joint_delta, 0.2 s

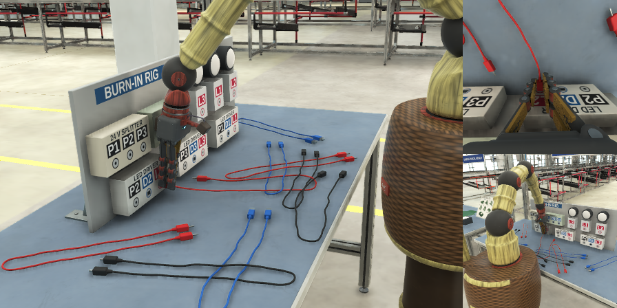R joints 2 41 25 74 -7 29 26, 739 -42 51, 17 -7 -98, 38 93 0, 14. Torso joints 274. Camera 573 1161 558, 0 -94 -35, -100 1 -4

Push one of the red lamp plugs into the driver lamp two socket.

R503513495482490496508486
